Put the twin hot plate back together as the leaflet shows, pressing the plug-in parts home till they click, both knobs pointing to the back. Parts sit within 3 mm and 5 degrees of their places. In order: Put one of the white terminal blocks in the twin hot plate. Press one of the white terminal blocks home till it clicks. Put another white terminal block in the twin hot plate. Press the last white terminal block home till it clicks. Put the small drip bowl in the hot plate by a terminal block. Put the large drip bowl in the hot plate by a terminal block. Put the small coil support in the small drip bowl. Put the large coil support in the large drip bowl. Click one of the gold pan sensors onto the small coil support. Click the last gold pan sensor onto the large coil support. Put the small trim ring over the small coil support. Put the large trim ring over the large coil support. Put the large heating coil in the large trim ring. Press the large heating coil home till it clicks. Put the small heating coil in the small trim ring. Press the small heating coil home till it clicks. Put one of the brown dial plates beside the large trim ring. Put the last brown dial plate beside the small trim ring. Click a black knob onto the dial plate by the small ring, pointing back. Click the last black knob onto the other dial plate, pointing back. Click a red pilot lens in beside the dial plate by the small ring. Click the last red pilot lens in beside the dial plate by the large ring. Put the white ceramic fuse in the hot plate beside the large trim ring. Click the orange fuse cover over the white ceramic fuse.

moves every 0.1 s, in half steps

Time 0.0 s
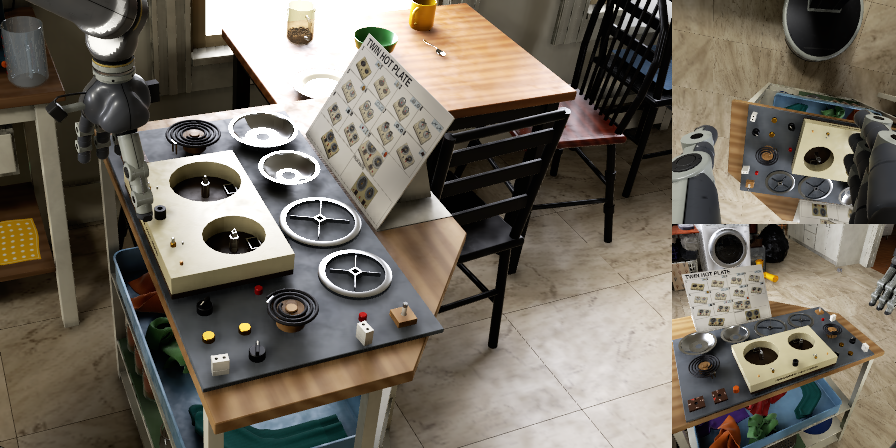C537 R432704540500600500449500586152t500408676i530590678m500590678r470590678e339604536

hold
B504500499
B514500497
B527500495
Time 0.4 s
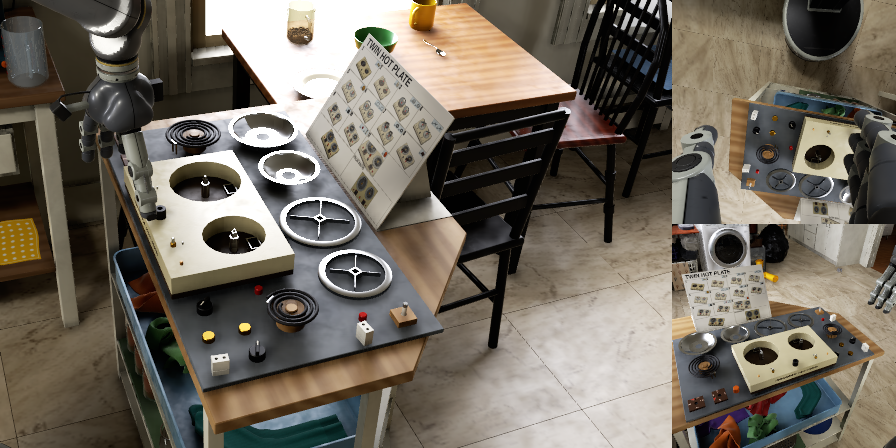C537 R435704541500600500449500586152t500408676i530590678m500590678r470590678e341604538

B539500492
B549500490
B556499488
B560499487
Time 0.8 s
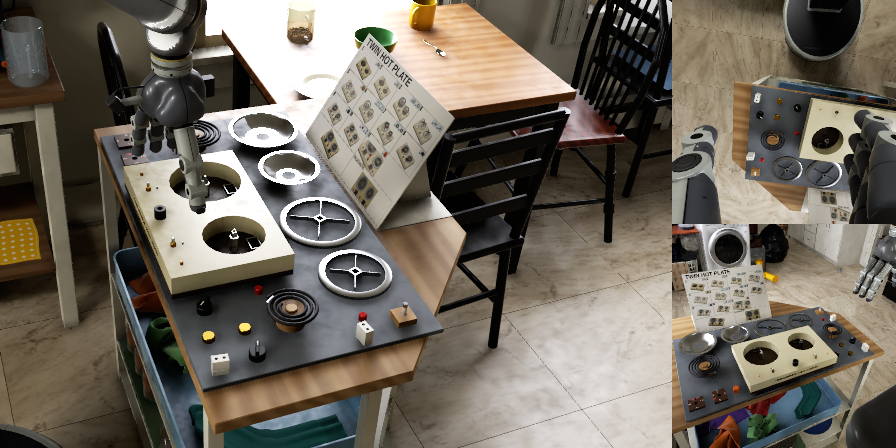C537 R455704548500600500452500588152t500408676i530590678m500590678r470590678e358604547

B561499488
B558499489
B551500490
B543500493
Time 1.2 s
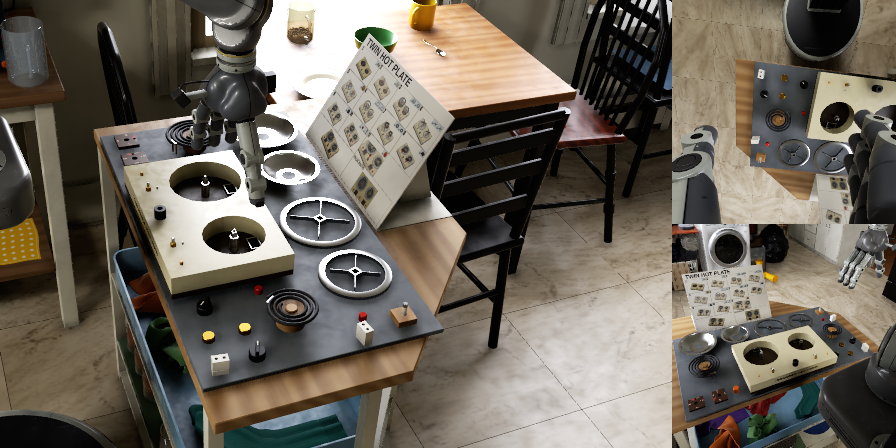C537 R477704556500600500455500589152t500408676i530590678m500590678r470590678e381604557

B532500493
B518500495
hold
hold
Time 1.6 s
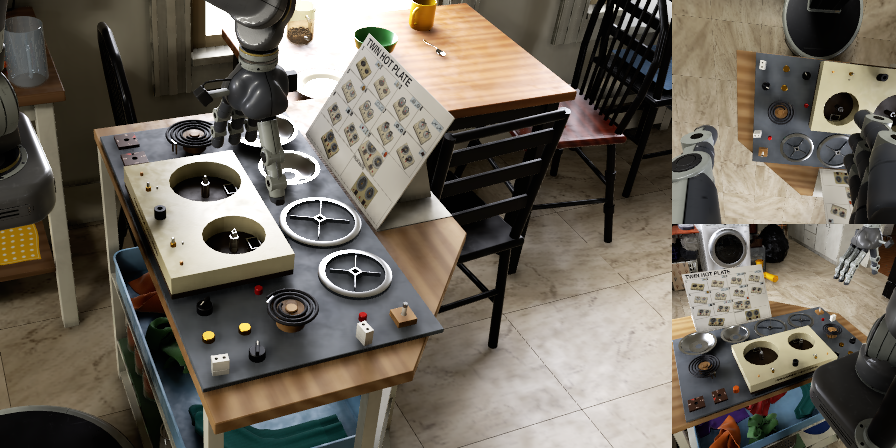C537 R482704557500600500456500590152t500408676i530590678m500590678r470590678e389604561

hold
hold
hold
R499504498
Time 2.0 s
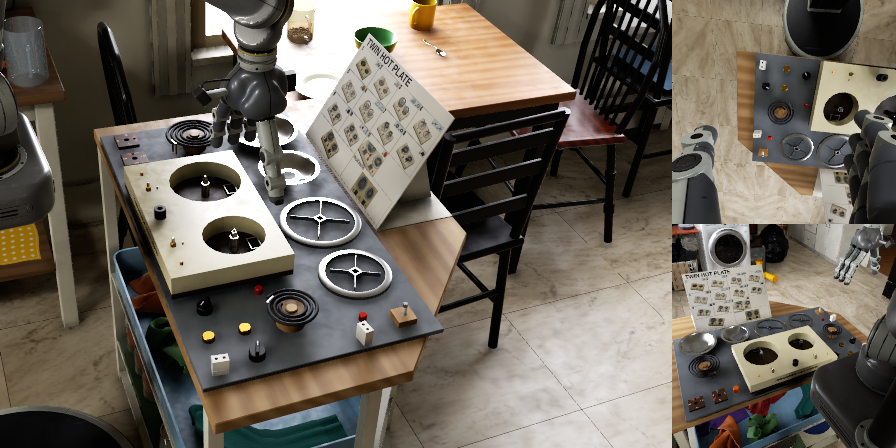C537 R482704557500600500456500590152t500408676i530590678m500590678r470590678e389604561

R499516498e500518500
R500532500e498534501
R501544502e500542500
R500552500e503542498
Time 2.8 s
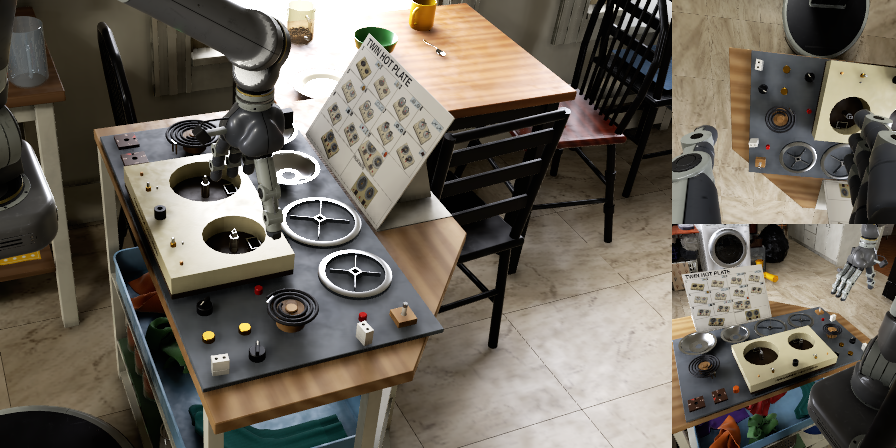C537 R482722557500600500456500590152t500408676i530590678m500590678r470590678e389619560

R500540500e500542500
R500542500e500542500
R500540500e500542500
R500540500e500542500
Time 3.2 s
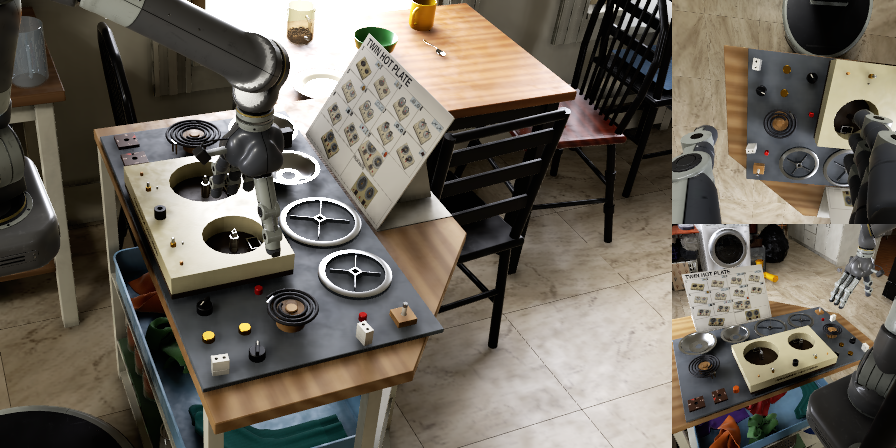C537 R482731557500600500456500590152t500408676i530590678m500590678r470590678e389629560

R500536500e498540501
R500524500e495534504
R500510500e497518502
hold
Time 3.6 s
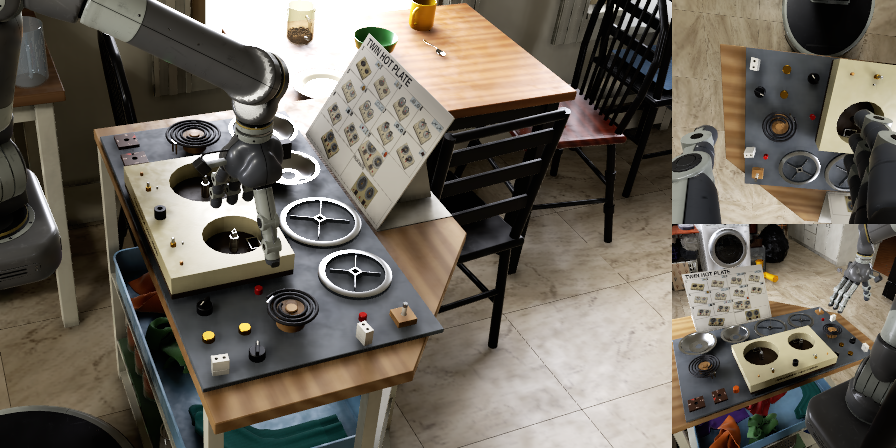C537 R482736557500600500456500590152t500408676i530590678m500590678r470590678e388636561

hold
hold
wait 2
Ri500506497r500506497
Ri500517492r500517492
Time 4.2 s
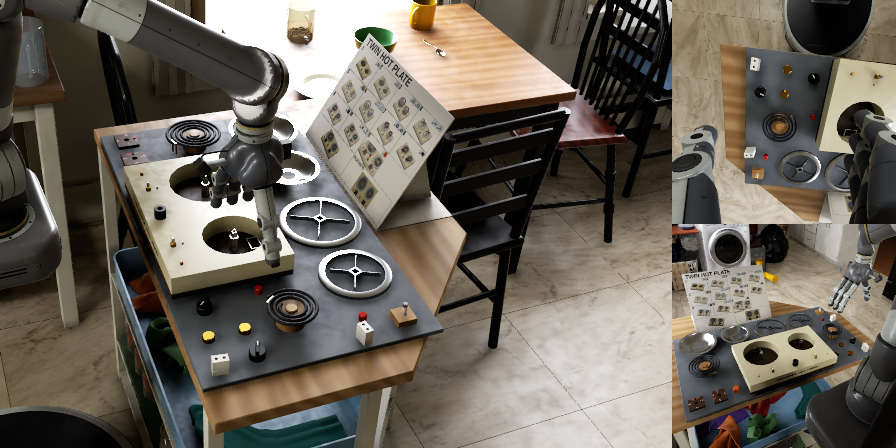C537 R482736557500600500456500590152t500408676i530591678m500590678r470591678e389635561

Ri500524487r500524487
Ri500526483r500526483
Ri500518486r500518486
Ri500511491r500511491
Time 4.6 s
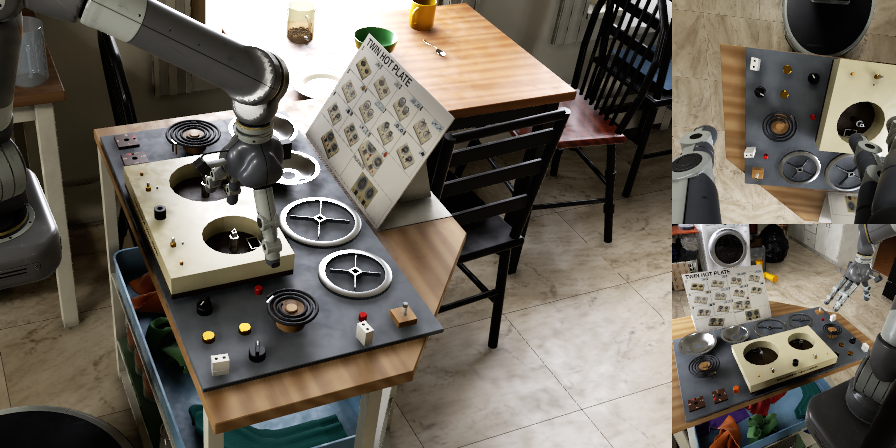C537 R482736557500600500456500590152t500407676i530620661m500590678r470620661e389635561

hold
hold
R504502499t500504500m500496500
R512504499t500512500m500488500
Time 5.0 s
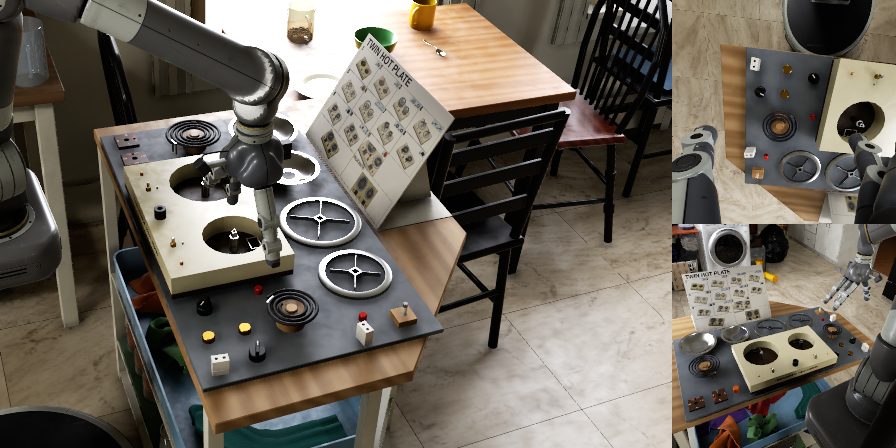C537 R483736557500600500456500590152t500408676i530625656m500589678r470625656e389636560

R520510497502498499500m500489500
R524516499t500510499m500490499
R527520499502498499500t500508499m500490499
R533522500503498498500t500507500m500489500
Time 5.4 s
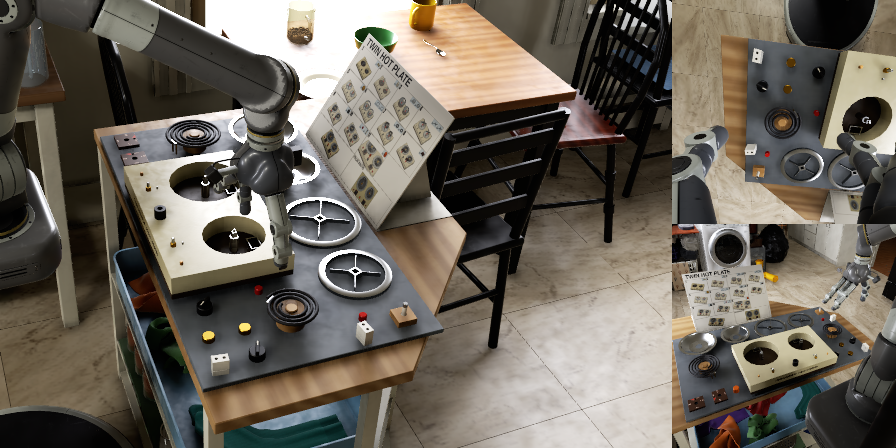C537 R488739557500600501455499589128t500422676i530625657m500573678r470625657e394638557

R538526497503498498500t500507500m500488500
R540532497503498498500t500507500m500488500
R542532499503498498500t500507500m500488500
R540532497503498498500t500508500m500488500
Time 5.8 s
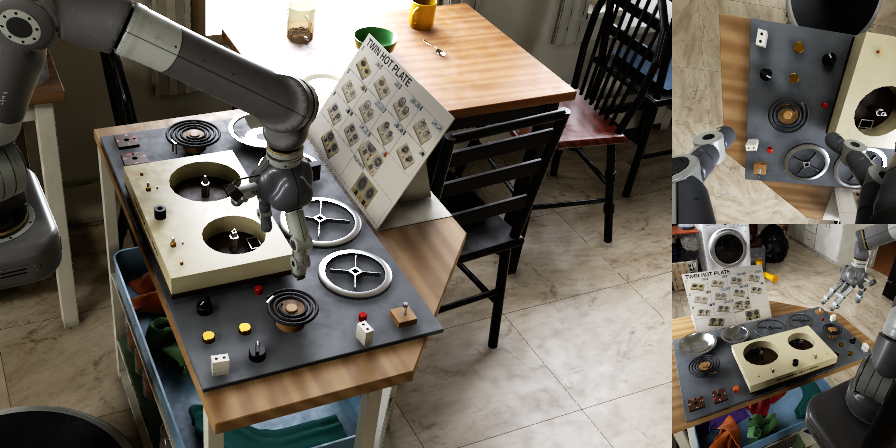C537 R497746556501600504454497588106t500430676i530625657m500559678r470625657e403642551

R540532497503496498500t500508499m500488500
R540534497t500509500m500488500
R539534498503498498500t500509500m500488500
R539534498503498498500t500510500m500488500
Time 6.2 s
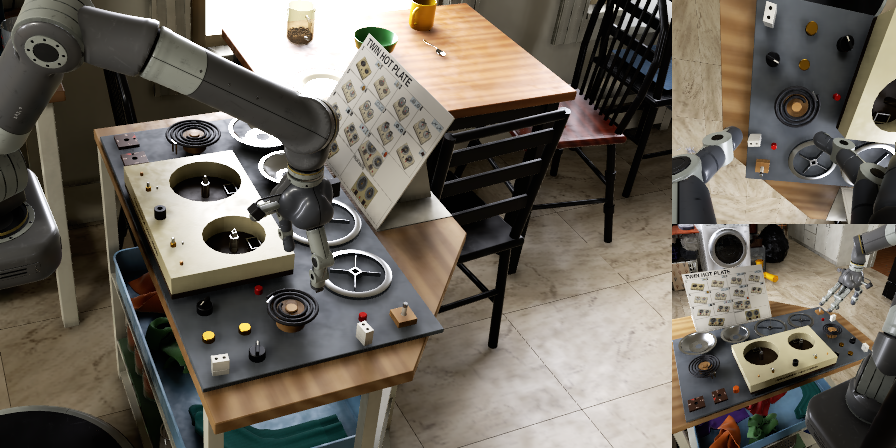C537 R506753556502600506452496587082t500439676i530625657m500544678r470625657e412648547

R540532497503498498500t500510500m500488500
R540534497503498498500t500510500m500489500
R539536498502496496500t500511500m500495500
R538536497502496496500t500512500m500496500
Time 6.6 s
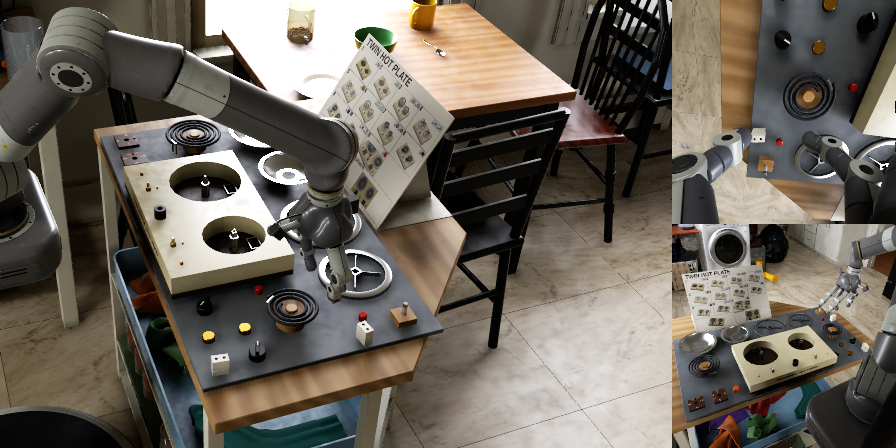C537 R514761555503600508450494586058t500451676i530625657m500531678r470625657e421655543

R538534497503498498500t500512500
R539534498503498498500t500512500
R537534499503498498500t500503499i500499501m500495499r500499501
R536534498503498498500t500512497i500495504m500480494r500495504
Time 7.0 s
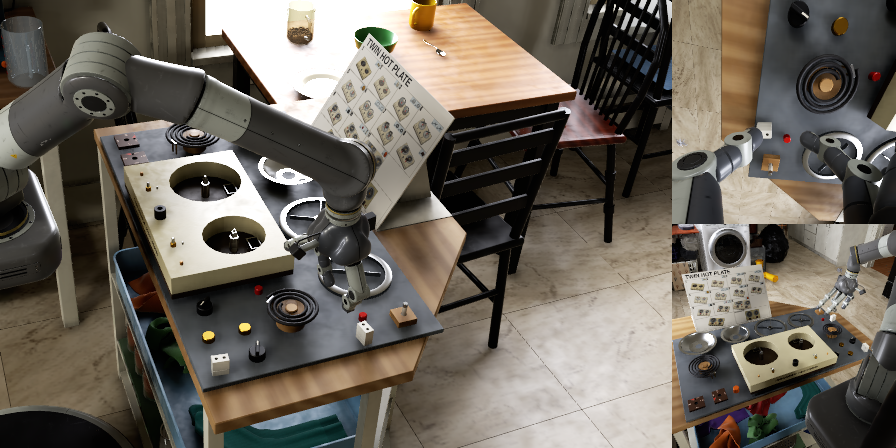C537 R523768555504599511448493585043t500463676i530625657m500529678r470625657e429663541

R533532497t500503500i500499500m500499500r500499500
R530530497500498497500t500512498i500497502m500489497r500497502
R526526498502498496500t500501501i500503498m500511503r500503498
R524522499
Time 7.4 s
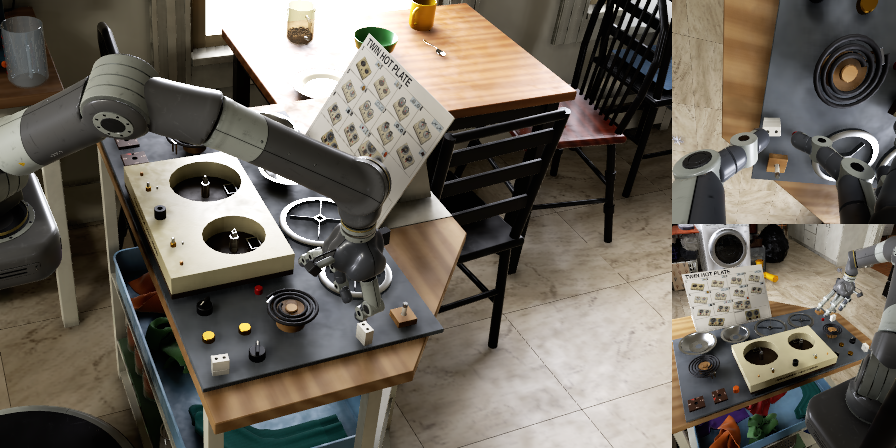C537 R530775554505599512447492584025t500471675i530623658m500519676r470623658e435670540

R520520500502498499500
R517520499
R514516499502500499500
R510512500
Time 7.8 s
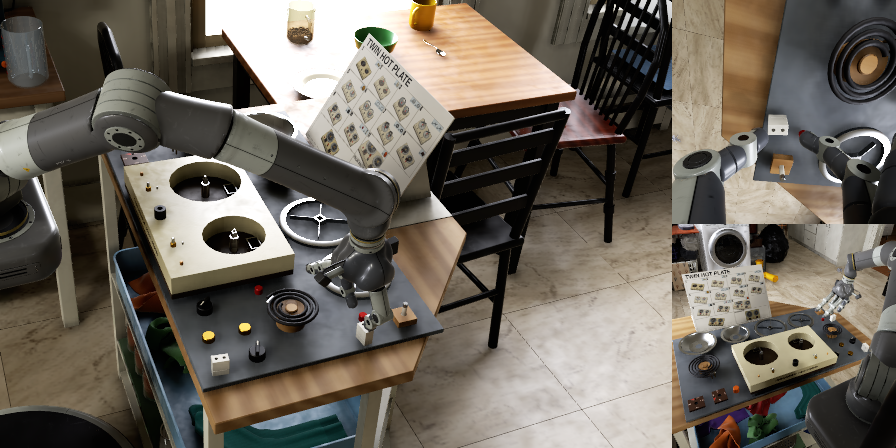C537 R534779554505599514446491584037t500469676i530625657m500529678r470625657e439675539

R507510500
R504508499
hold
R500500500
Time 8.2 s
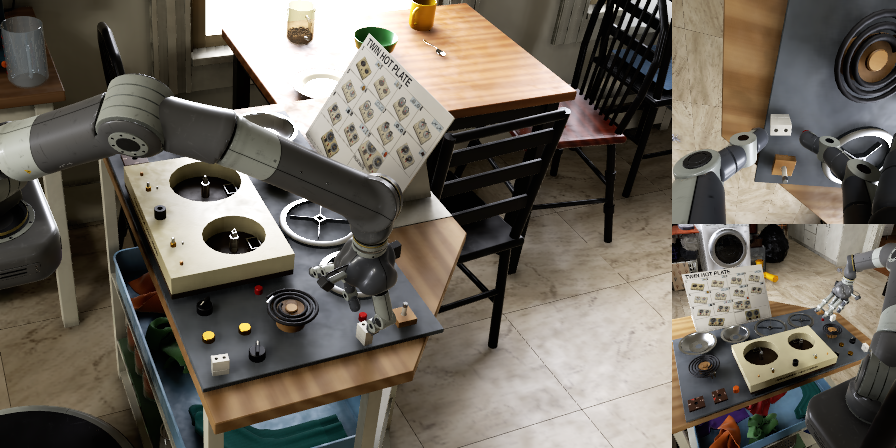C537 R535781554505599514446491584037t500469676i530625657m500529678r470625657e440676539

hold
hold
R501512502
R503524500
R503530500
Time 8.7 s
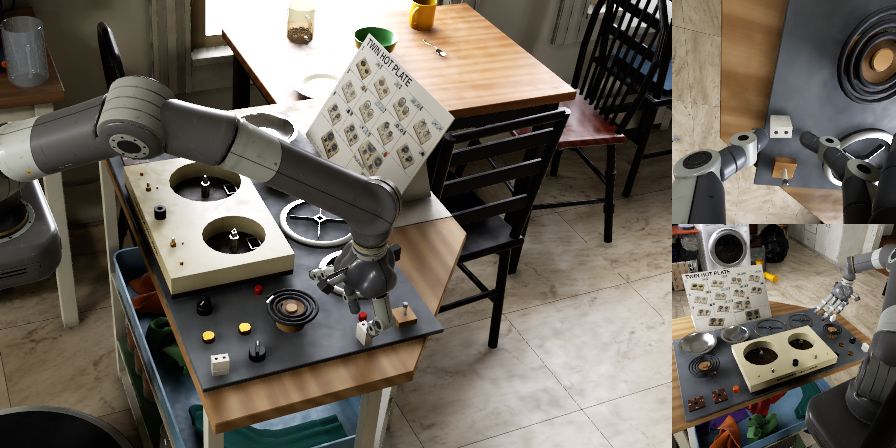C537 R535784554505599514446491584037t500469676i530625657m500529678r470625657e441678539

R500528500
R498520501
R500512500
R500506500
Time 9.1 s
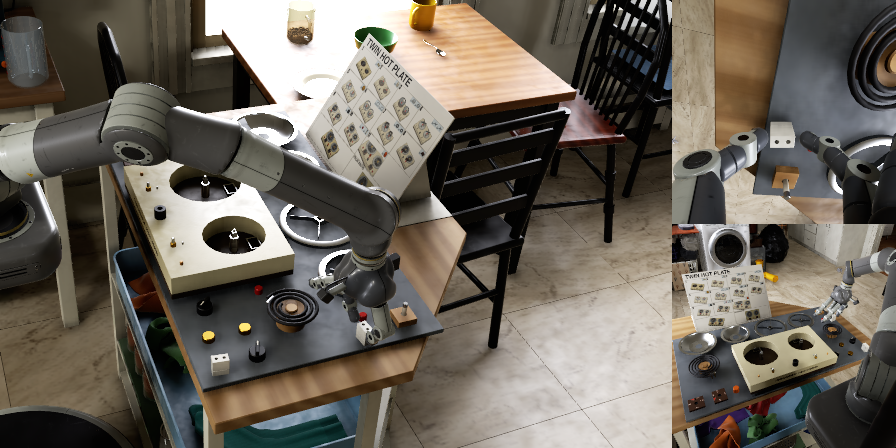C537 R535788554505599514446491584037t500469676i530625657m500529678r470625657e442680539

hold
hold
Rt500504500m500496500
Rm500495500
Rt500505500m500495500
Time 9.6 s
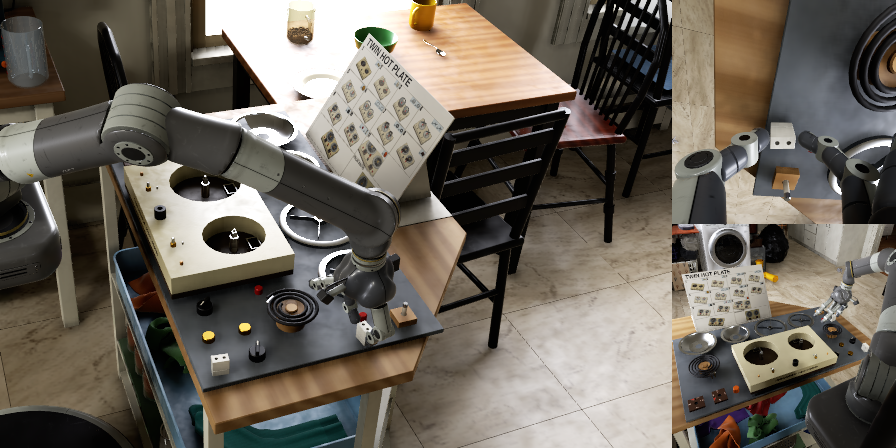C537 R535788554505599514446491584032t500471676i530625657m500526678r470625657e442680539

Rt500504500m500495500
Rt500504500m500495500
Rt500501500m500497499
Ri500498502r500498502
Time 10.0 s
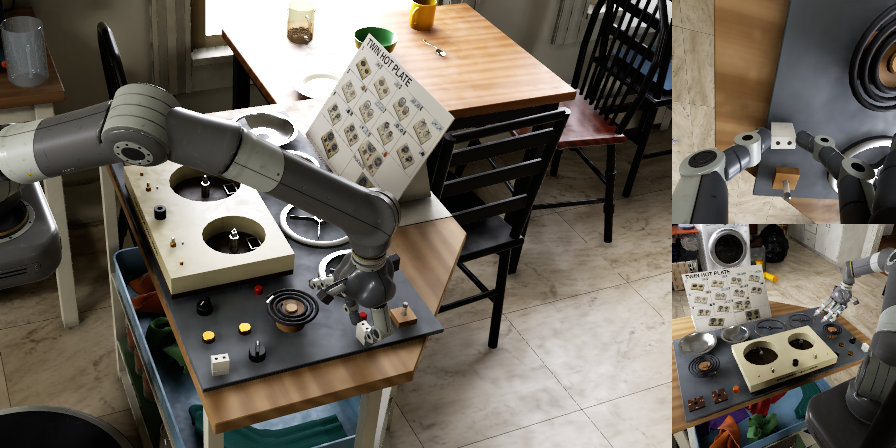C537 R535788554505599514446491584027t500473676i530625657m500524679r470625657e442680539

R500496500i500496503r500496503
R500488500i500496503r500496503
R500474500t500502499i500497502r500497502
R500464500i500495503r500495504
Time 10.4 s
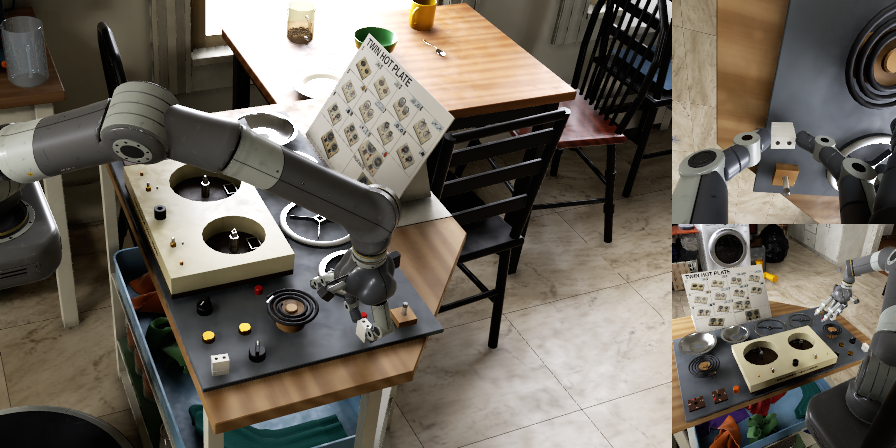C537 R535786554505599514446491584028t500473676i530620661m500524678r470620661e441679539

R500468500
R500482500
R500492500
hold
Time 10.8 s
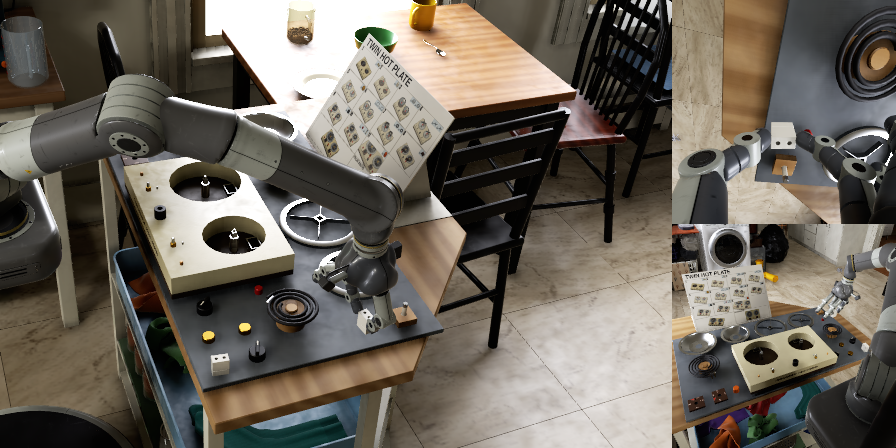C537 R535781554505599514446491584027t500473676i530615664m500524678r470616664e440677539

hold
hold
R488490511
R475478527
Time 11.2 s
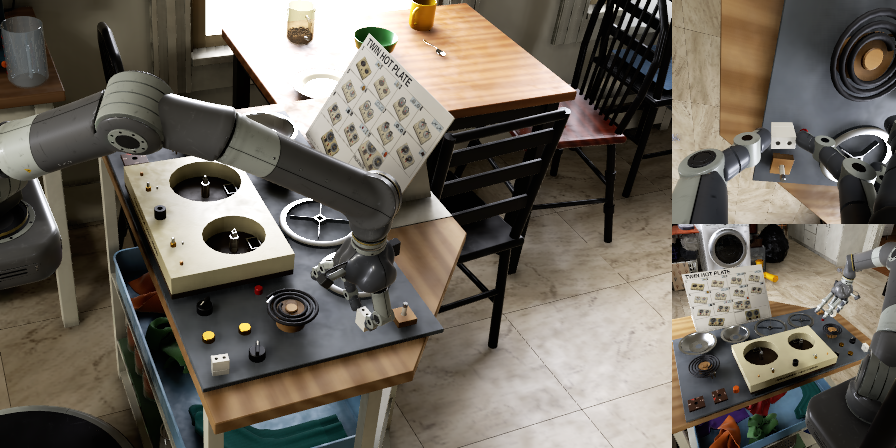C537 R534780556505599514446491584027t500473676i530615664m500524678r470616664e439675540

R457468545500502500500
R444464558500504500500e456444511
R435464567500506500500
R432464572501506502500
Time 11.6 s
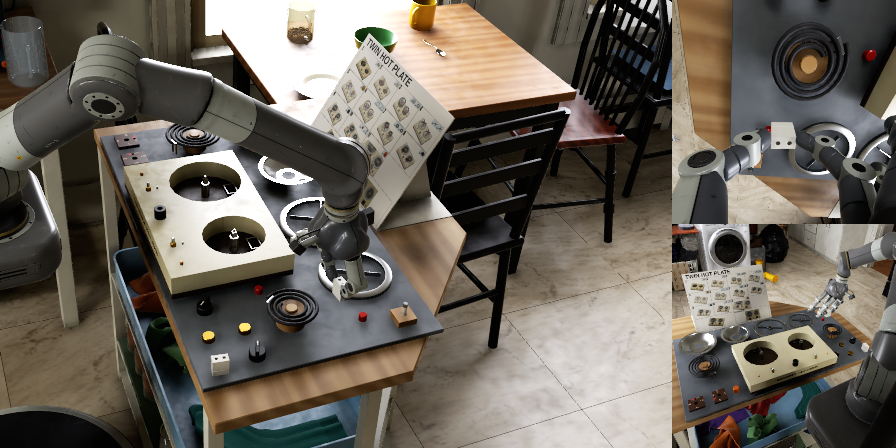C537 R521772569506599513449492586027t500473676i530615664m500524678r470616664e430663543

R430466576501506502500
R431468575
R430470573501504502500
R428474574501506502500
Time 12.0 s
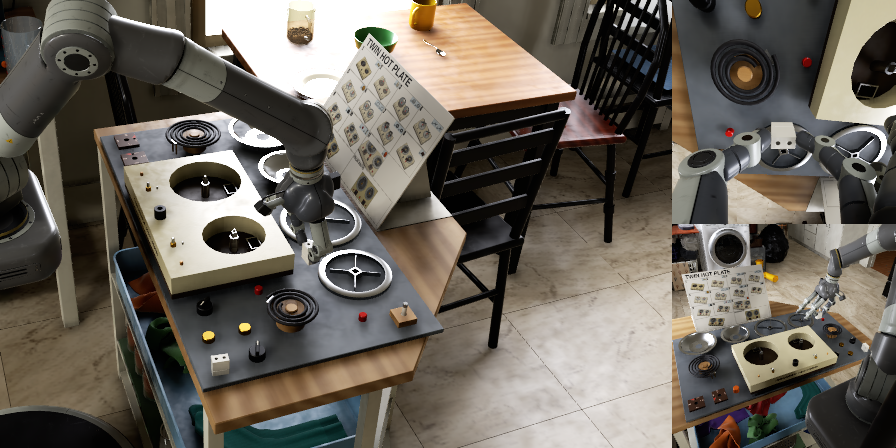C537 R506765586507599514453491588027t500473676i530615664m500524678r470616664e419651550

R427482576501506502500
R428492577501504502500
R428502577501504502500
R428510574501506502500
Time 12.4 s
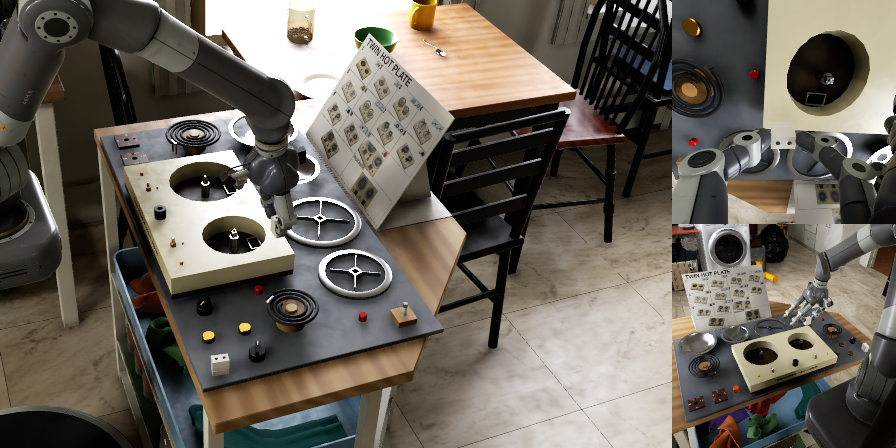C537 R490764603507599514457491590027t500473676i530615664m500524678r470616664e409643559

R434522568501506502500
R444536558
R465548537501502502500
R486552515
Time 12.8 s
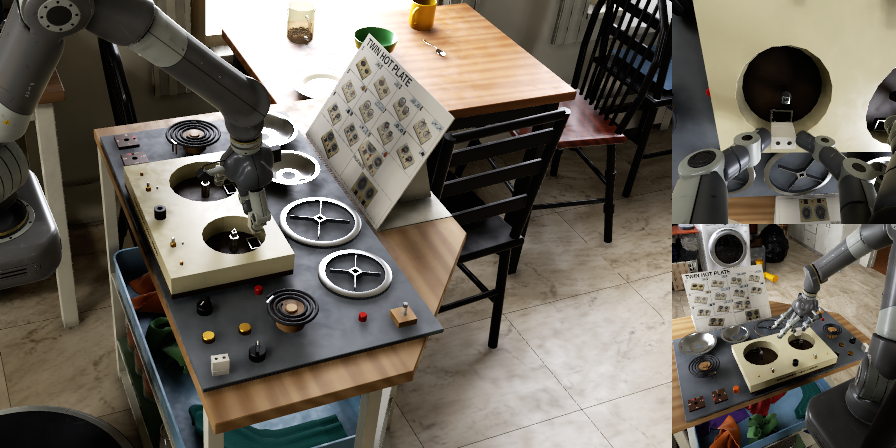C537 R479773613507599513459491591027t500473676i530615664m500524678r470616664e408642564

R498544504502500499500
R498530501
R498512501
hold
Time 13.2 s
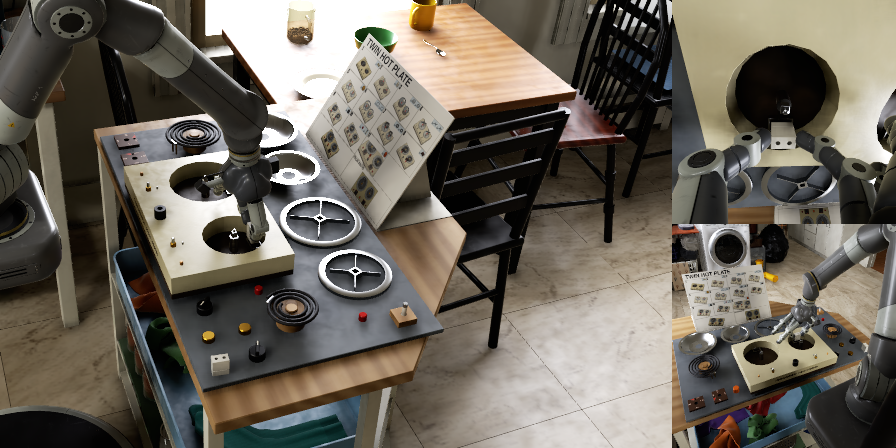C537 R479778613508599514459490591027t500473676i530615664m500524678r470616664e412644564

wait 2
R500500500
R502504499
R502508499
R503512500
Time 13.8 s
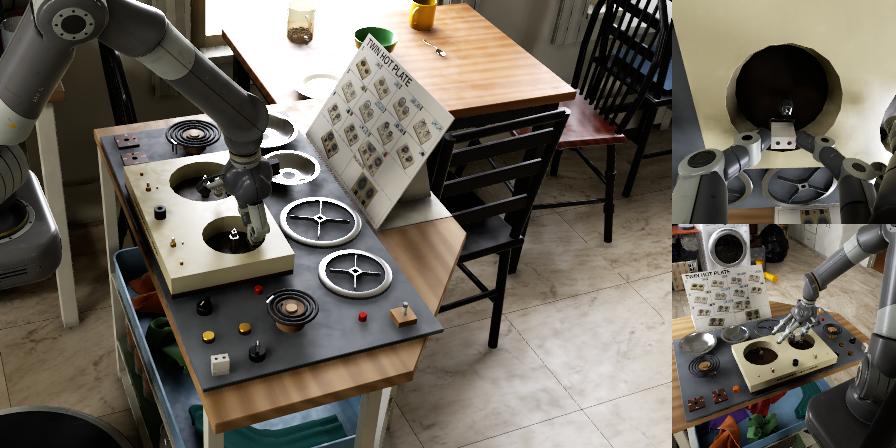C537 R480780613508599514459490591027t500473676i530615664m500524678r470616664e413645564

R501512502
R500508500
hold
hold
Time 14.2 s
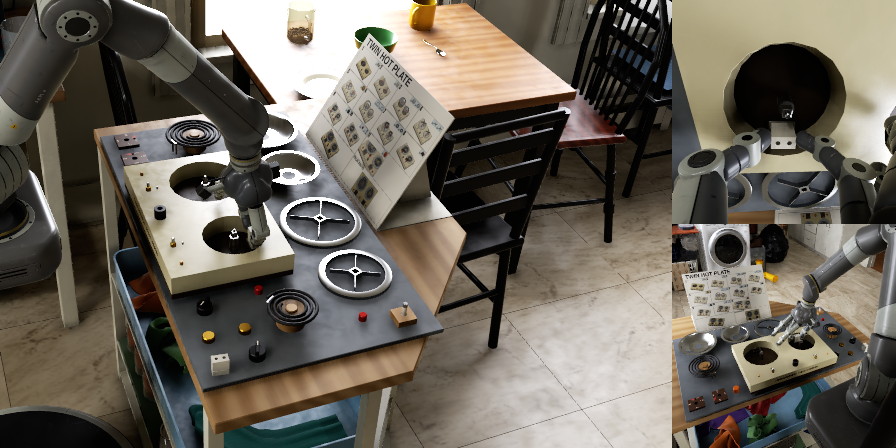C537 R480781613508599514459490591027t500473676i530615664m500524678r470616664e414645564

R500502500
hold
R500502500
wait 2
Rt500501500i500500501m500498500
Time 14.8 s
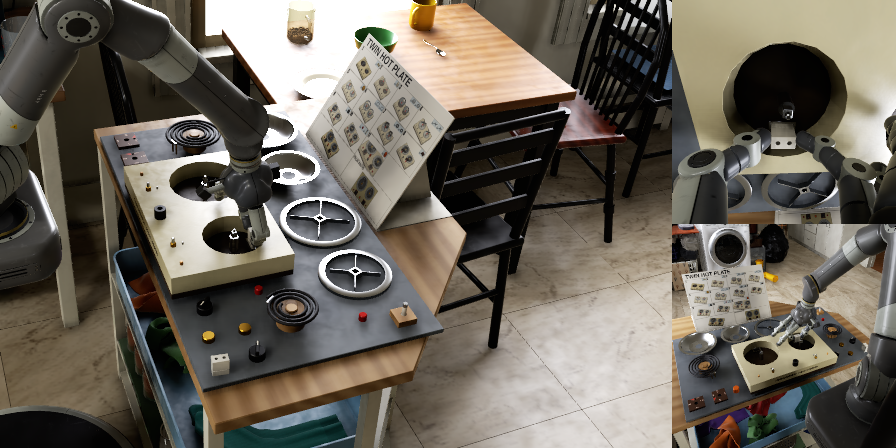C537 R480782613508599514459490591027t500473676i530616663m500524678r470616664e414646564

Ri500500501m500499500
Rt500499500i500499500m500501500
Rt500498500i500499500m500502500
hold
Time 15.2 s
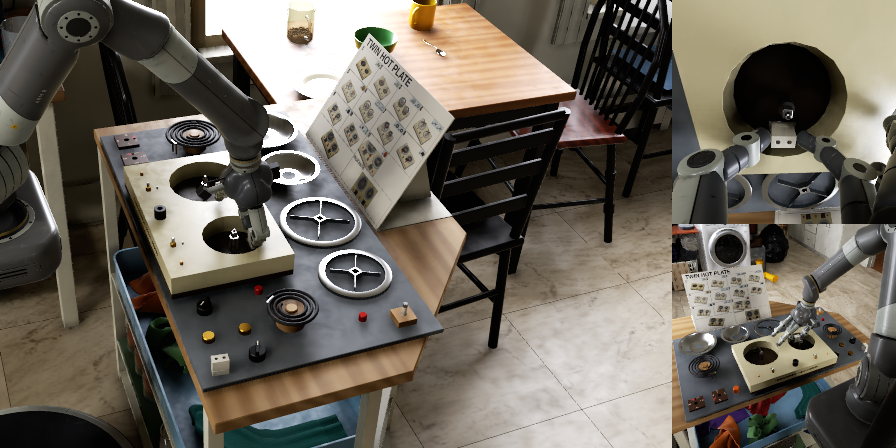C537 R480782613508599514459490591030t500472676i530615664m500525678r470616664e414646564

hold
R500498500i500505497r500504497
R500490500i500506496r500506495
R500482500498502501500t500504500i500508494m500495500r500508493
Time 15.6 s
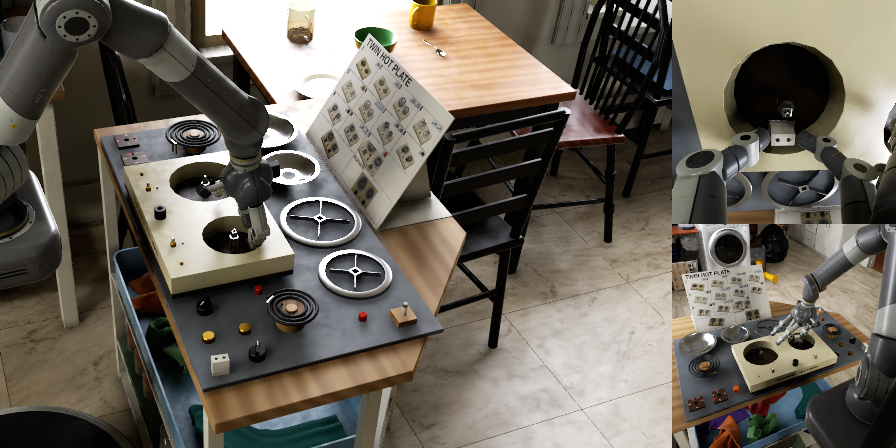C537 R480780613508599514459490591032t500471676i530620661m500526678r470620661e414645564

R503482500494502505500t500505500m500494500
R506488505486500508500t500505500m500494500
R508492507483500511500t500505500
R506492505483500511500t500505498i500499501m500492497r500499501
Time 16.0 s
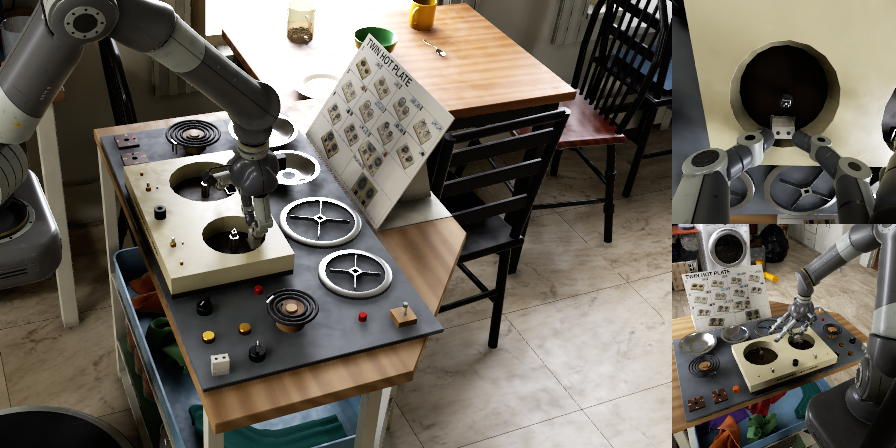C537 R481778614502600504460497592019t500477676i530624657m500519678r470624657e415646568

R502496503489500506500t500502500i500501499m500499500r500501500
hold
R500500500t500500501i500501499m500503501
Rt500503500m500496500
Rt500505500m500495500
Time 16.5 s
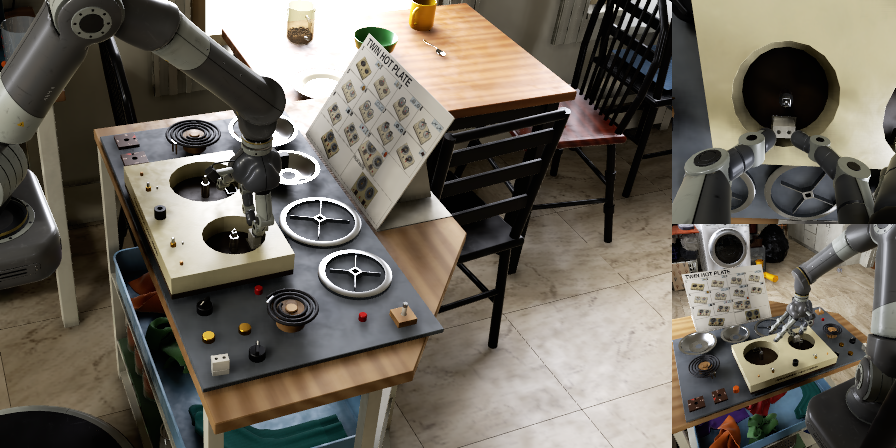C537 R481777614500600501460499592016t500479676i530625657m500518678r470625657e417647570

Rt500505500m500495500
Rt500504500m500495500
Rt500505500m500495500
Rt500505500m500495500
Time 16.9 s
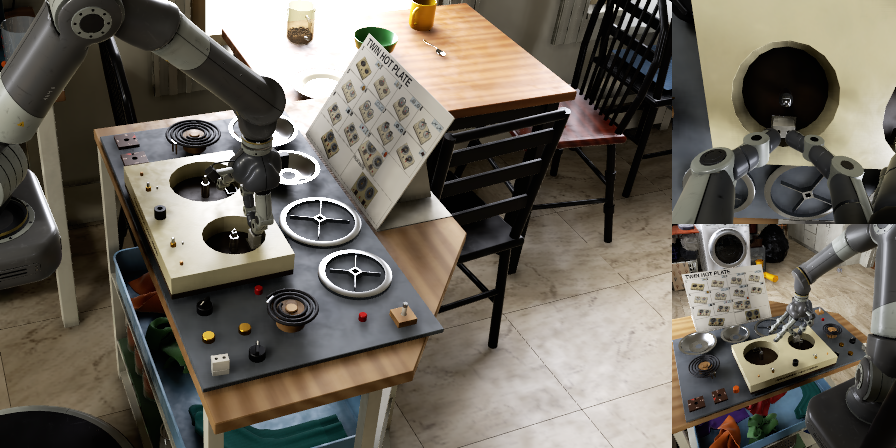C537 R481777614500600501460499592004t500484676i530625657m500511678r470625657e417647570

Rt500505500m500495500
Rt500505500m500497500
Rt500502499m500496498
R500506500t500503498i500494505m500494497r500495504
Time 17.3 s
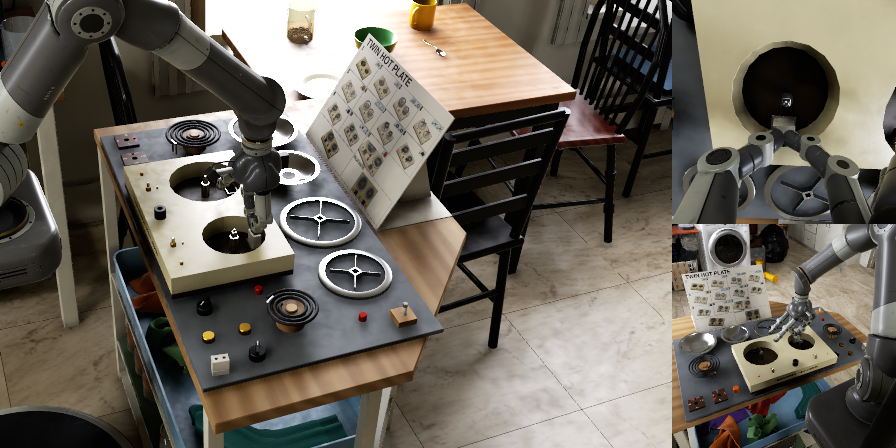C537 R481777614500600501460499592000t500488676i530625657m500508678r470625657e417647570

R500512500t500503499i500493506r500493506
R500514500i500493506m500494498r500493506
R500512500t500503499i500492506r500492506
R498518501t500509496m500485493r500495504
